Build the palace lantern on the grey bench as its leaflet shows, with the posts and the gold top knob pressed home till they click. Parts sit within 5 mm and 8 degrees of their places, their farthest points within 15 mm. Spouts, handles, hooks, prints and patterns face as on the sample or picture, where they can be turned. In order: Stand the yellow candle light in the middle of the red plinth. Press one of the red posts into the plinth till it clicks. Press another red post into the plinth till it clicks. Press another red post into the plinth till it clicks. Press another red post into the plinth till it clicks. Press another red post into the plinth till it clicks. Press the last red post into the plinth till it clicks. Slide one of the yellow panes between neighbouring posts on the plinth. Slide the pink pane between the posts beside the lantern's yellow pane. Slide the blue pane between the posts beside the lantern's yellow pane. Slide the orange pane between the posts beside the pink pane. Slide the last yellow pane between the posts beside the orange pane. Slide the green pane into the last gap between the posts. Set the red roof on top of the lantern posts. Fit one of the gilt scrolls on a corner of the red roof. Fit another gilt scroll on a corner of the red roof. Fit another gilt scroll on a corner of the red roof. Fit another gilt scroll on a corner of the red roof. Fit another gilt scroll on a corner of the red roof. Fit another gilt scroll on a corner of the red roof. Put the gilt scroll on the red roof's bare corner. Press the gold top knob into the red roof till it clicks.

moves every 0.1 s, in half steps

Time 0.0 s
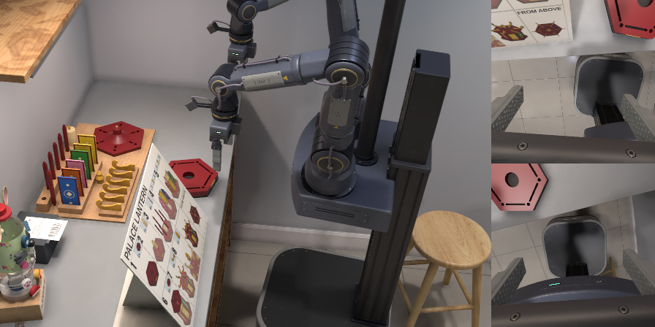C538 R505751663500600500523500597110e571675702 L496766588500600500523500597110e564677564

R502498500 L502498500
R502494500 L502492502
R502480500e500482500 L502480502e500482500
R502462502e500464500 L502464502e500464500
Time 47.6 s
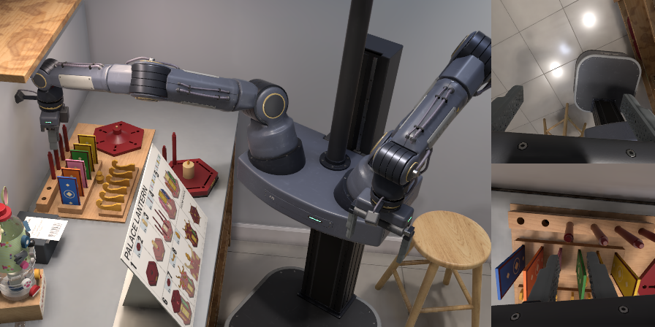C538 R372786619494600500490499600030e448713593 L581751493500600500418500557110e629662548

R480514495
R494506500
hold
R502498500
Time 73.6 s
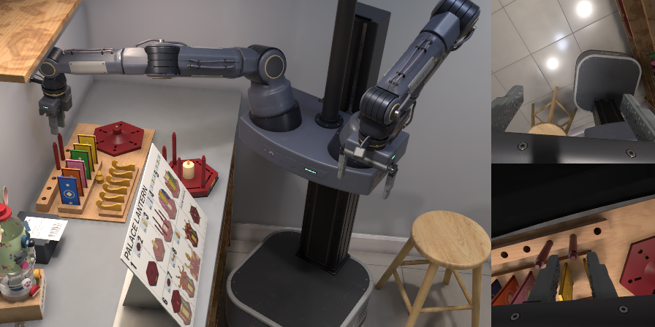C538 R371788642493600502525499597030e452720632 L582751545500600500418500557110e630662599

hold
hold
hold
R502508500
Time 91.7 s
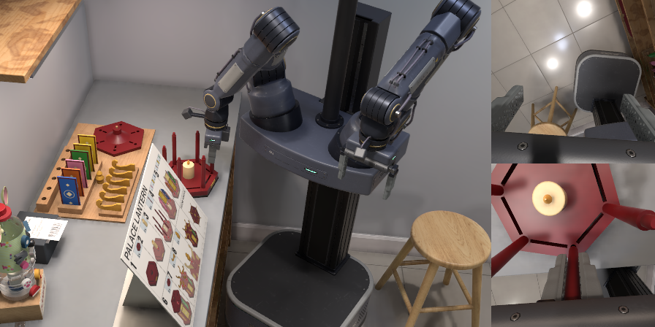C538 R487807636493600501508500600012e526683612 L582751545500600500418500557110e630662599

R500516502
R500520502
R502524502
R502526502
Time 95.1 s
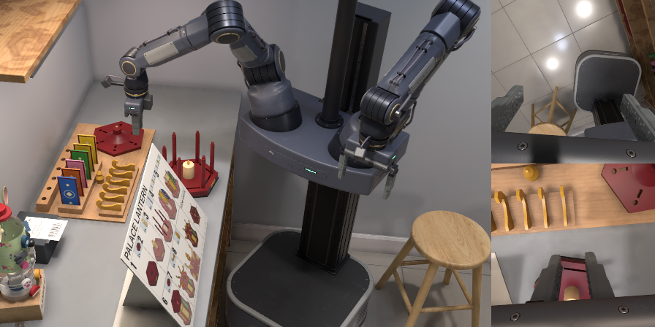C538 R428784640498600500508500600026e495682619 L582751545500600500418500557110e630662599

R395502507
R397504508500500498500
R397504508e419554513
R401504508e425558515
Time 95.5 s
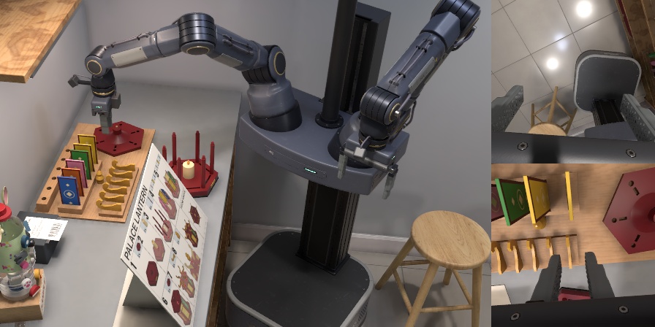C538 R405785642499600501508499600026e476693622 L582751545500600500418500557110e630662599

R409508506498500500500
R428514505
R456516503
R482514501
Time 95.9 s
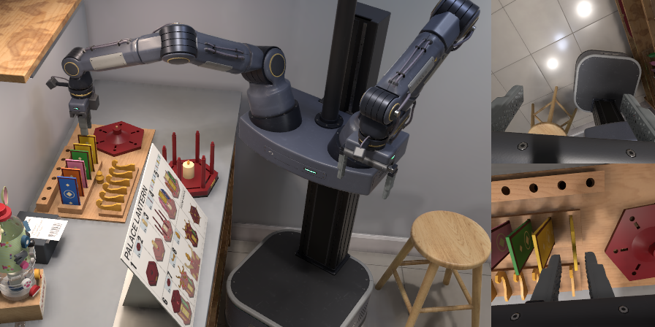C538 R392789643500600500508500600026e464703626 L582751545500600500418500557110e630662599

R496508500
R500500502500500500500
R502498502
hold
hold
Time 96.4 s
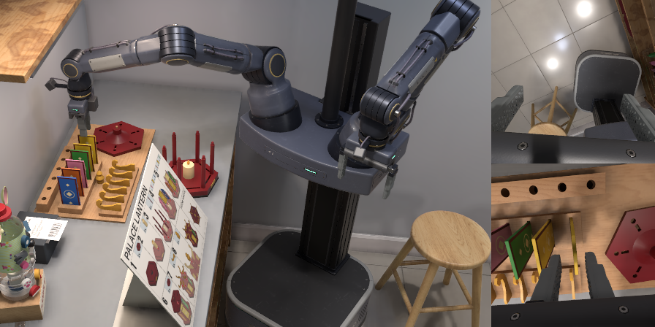C538 R391790642500600500508500600026e463704627 L582751545500600500418500557110e630662599

hold
R504498500
hold
hold
R502496502
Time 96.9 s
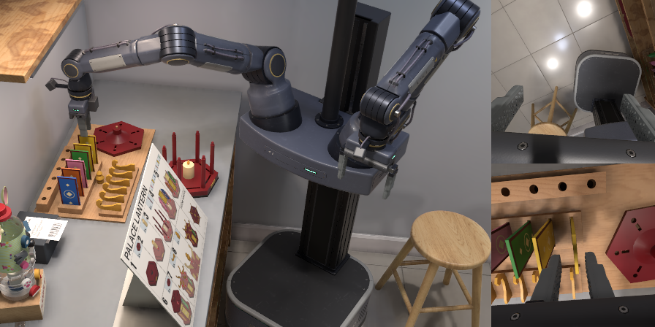C538 R391790642500600500508500600026e463704626 L582751545500600500418500557110e630662599

hold
hold
R502508500
R502518500
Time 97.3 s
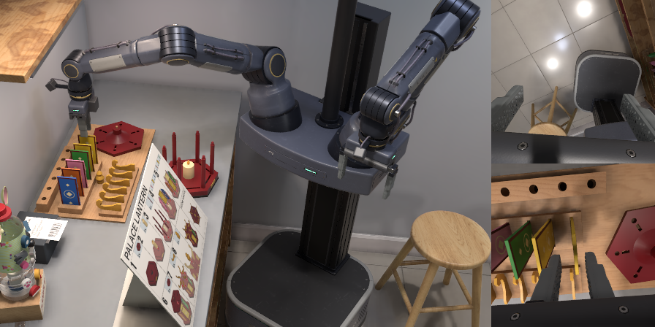C538 R391791642500600500508500600026e463704626 L582751545500600500418500557110e630662599

R502534500
R502550500
R502556500e489534491
R502552502e489534491
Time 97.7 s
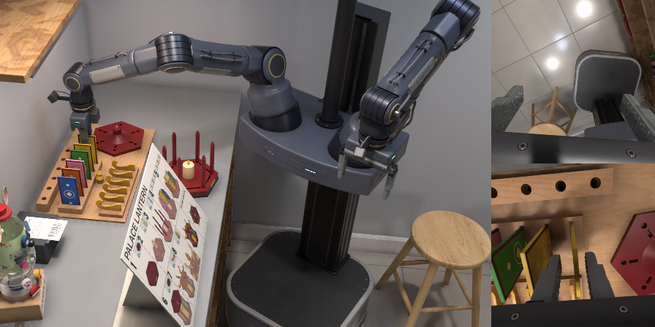C538 R391802642500600500508500600026e461709625 L582751545500600500418500557110e630662599

R502538502
R502522500500502502474
R500508500
R502502500500500500500
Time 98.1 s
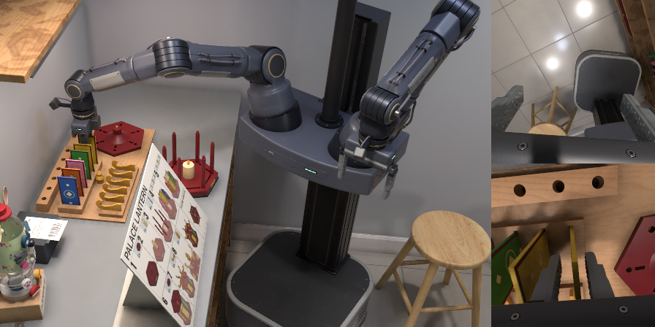C538 R391806642500600500509500600026e460713625 L582751545500600500418500557110e630662599

hold
hold
hold
hold
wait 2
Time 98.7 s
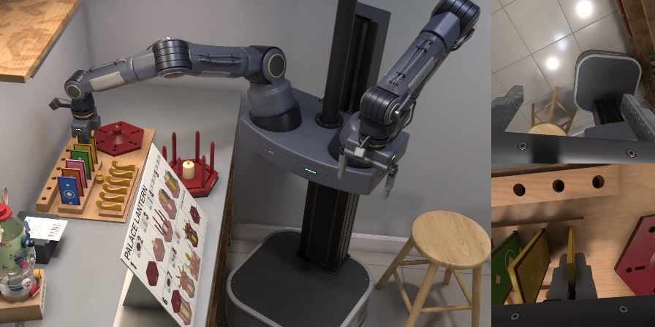C538 R392806642500600500508500600004e460713625 L582751545500600500418500557110e630662599

R500484502
R502468502
R506448500500498500500
R512434501500494500500
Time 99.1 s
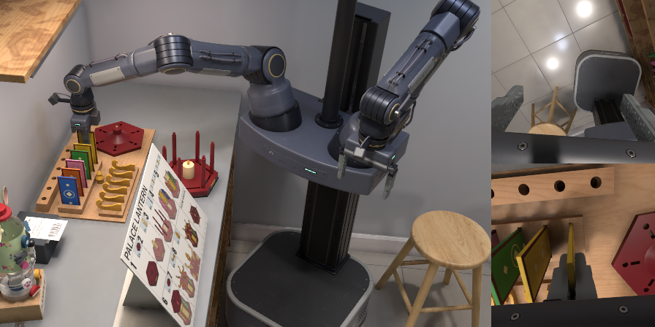C538 R392800642500600500508500600004e461709625 L582751545500600500418500557110e630662599

R528436500500484500500e530454496
R544448497500474500500
R554458495500468500500
R562464498500464500500
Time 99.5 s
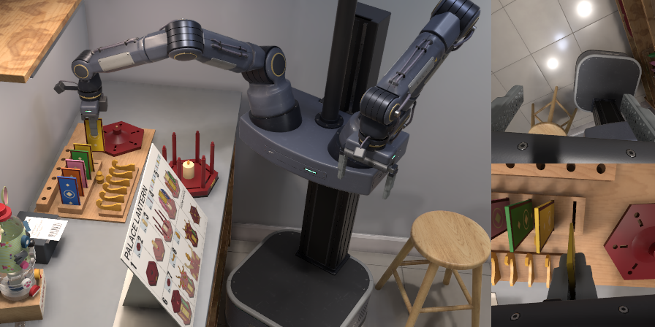C538 R400788641499600500490500600004e470697625 L582751545500600500418500557110e630662599

R564470498500464500500
R564472496500462498500
R562472496500462498500e548456503
R562472498500464500500
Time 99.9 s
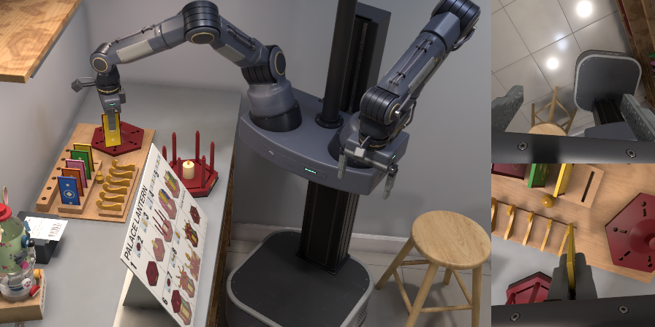C538 R413782641500600500463500593004e481686626 L582751545500600500418500557110e630662599

R562472498502464500500
R562472498502462500500
R562472498500464498500
R564472496500464498500
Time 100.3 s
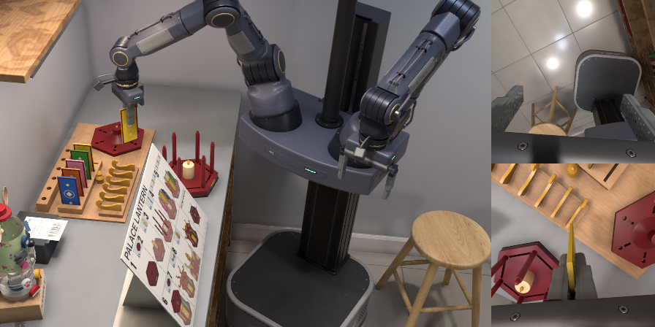C538 R427776640500600500438500579004e492675631 L582751545500600500418500557110e630662599

R560474498500464500500
R560474496500462500500e554466531
R560472498500464498500e554470531
R562472498500464500500e556470538
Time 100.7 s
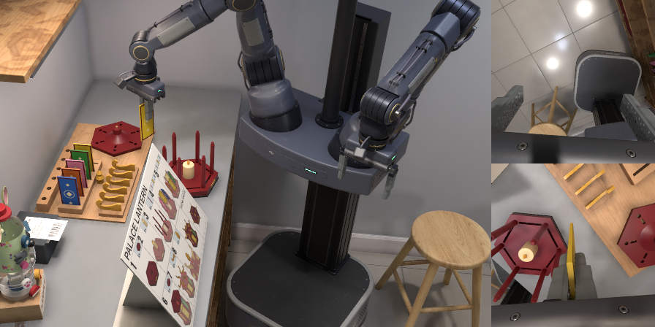C538 R440771639500600500419500558004e505667638 L582751545500600500418500557110e630662599

R562478498500464500500
R558488498500464500500
R546504499500472498500
R534522500500480498500
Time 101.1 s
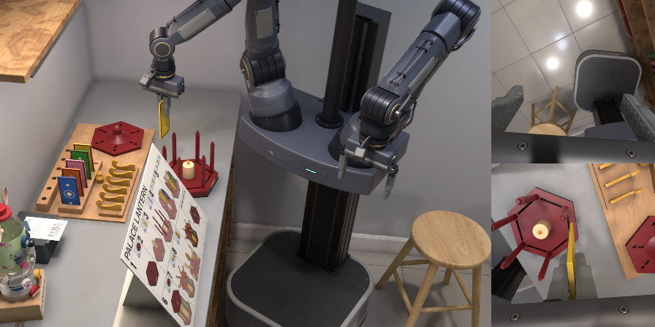C538 R453768638500600500407500536004e514662646 L582751545500600500418500557110e630662599

R518552501500490500500
R506578500e454518467
R500594502
R500598502
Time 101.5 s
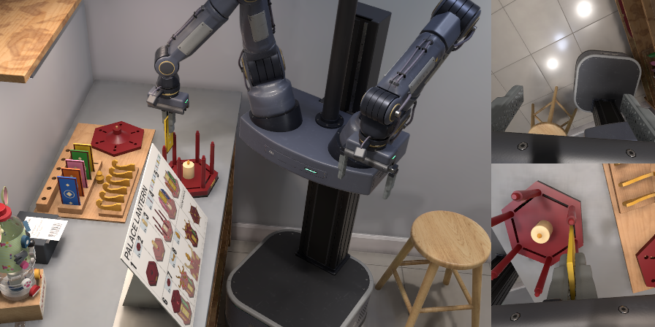C538 R455785638500600500405500532004e504666641 L582751545500600500418500557110e630662599

R502582502
R502566502
R500540502
R502520502500500500500
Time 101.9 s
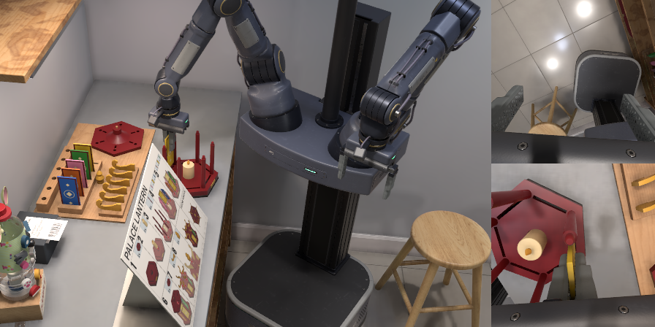C538 R455799638500600500405500532004e492672636 L582751545500600500418500557110e630662599

R502506500
hold
R500500502
hold
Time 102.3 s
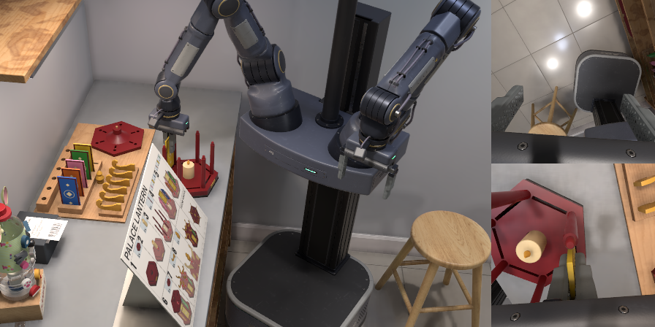C538 R455800638500600500405500532004e491673636 L582751545500600500418500557110e630662599

hold
R500502502
R500506500
R500508500
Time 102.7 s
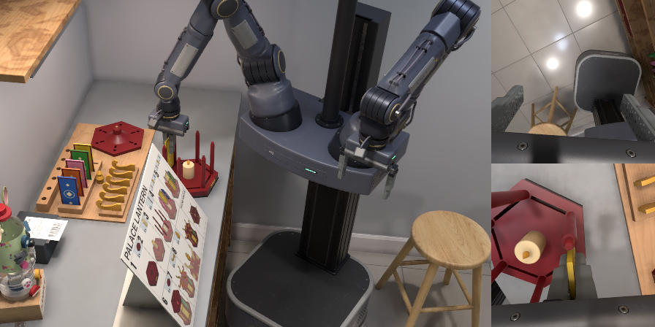C538 R455801638500600500405500532004e490673636 L582751545500600500418500557110e630662599

R500510502
R500510502
R500510502
R502510502
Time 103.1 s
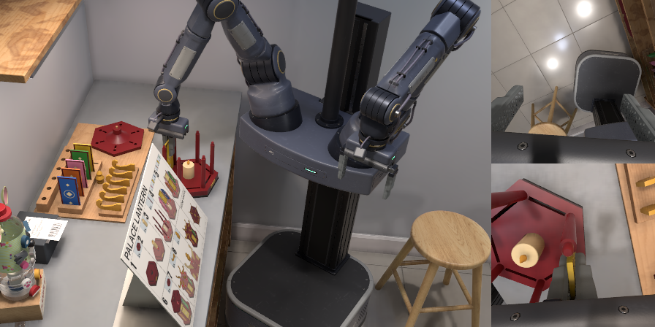C538 R454804638500600500405500532004e488674635 L582751545500600500418500557110e630662599

R502510502
R502510502
R500508500
R500504500500500500522
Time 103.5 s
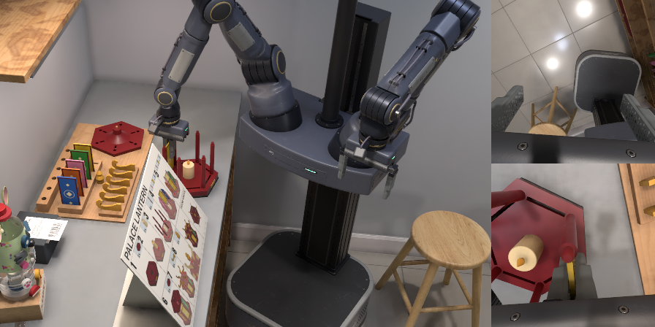C538 R455806638500600500405500532004e486676635 L582751545500600500418500557110e630662599

hold
R502500502
hold
hold
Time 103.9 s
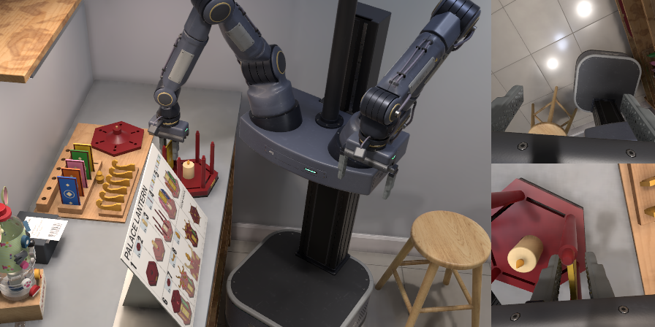C538 R455806638500600500405500532026e486676635 L582751545500600500418500557110e630662599

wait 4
R500500502
hold
R500500502
hold
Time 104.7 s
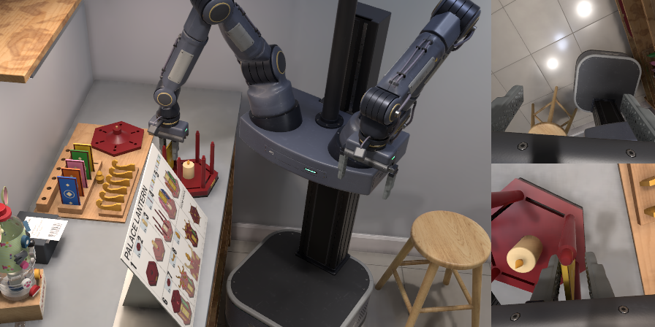C538 R454807638500600500405500532026e486676635 L582751545500600500418500557110e630662599

hold
R502486500e516494495
R500468500e532484500
R498440500e552470509
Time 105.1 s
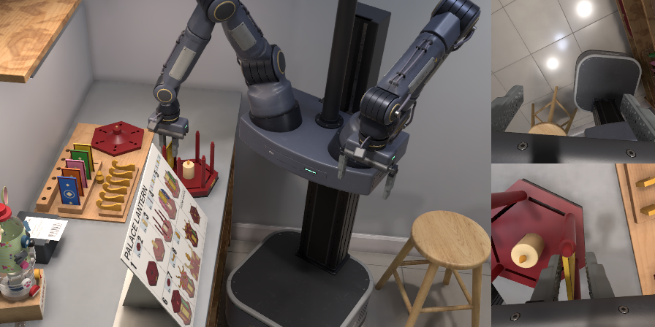C538 R454802638500600500405500532026e489675634 L582751545500600500418500557110e630662599

R496418500500504500500e567460518
R492408498500506500500e571462522
R484404495500510500500e567468524
R478408493500514500500e553478517
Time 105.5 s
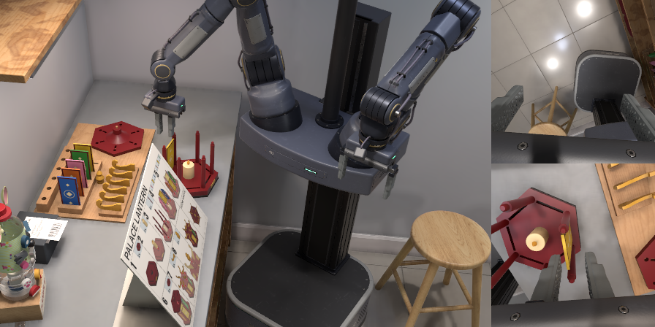C538 R452782636500600500407500537026e504666640 L582751545500600500418500557110e630662599

R472418492500516500500
R465432490500520500500
R461448488502524500500
R455462483502528500500
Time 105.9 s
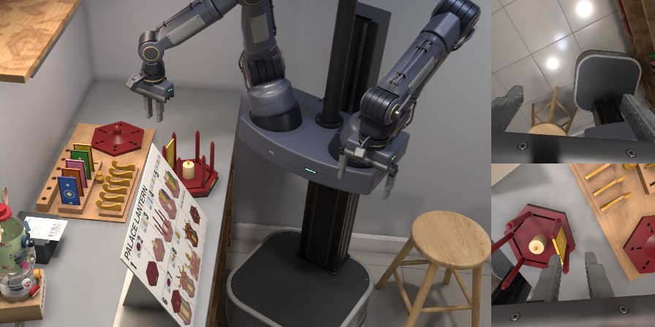C538 R445769634500600500413500549026e509665640 L582751545500600500418500557110e630662599

R451474483500530500500
R443486482498532500500
R439496480498534500500e459536453
R435510478500538500500e453546449
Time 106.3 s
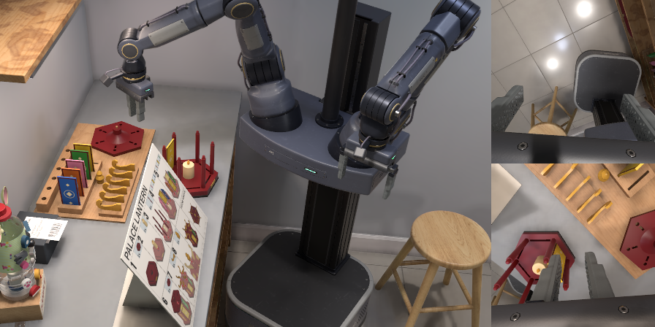C538 R431766629500600500430500572026e502671632 L582751545500600500418500557110e630662599

R435520476500538500500e449550453
R435526476500538502500
R435528478500538502500
R437532478498538500500
